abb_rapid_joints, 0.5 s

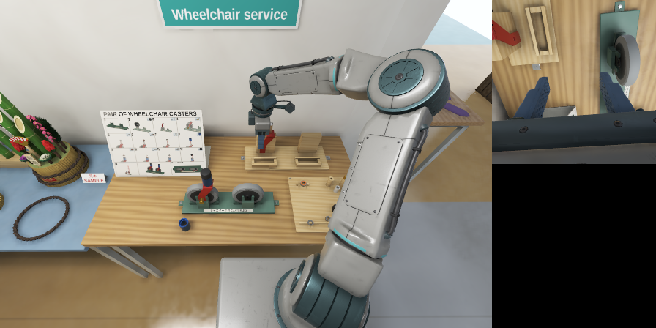R joints 31 44 62 100 -43 63 -45, 563 98 249, 0 0 -100, -100 0 0, 62. Torso joints 602. Base. Head 0 51. Camera -1 150 799, 63 0 -78, 0 -100 0
MoveAbsJ [31.1,44.1,61.8,99.8,-43.2,63.3,-45.1], vmax, fine, tool0;
g_MoveTo 61.8;
Set_torso [601.7];
Set_base [0.0,0.0,0.0];
Set_head [0.0,51.0];

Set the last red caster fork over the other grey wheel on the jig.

MoveAbsJ [22.3,59.4,55.8,67.9,-47.6,74.8,-59.8], vmax, fine, tool0;
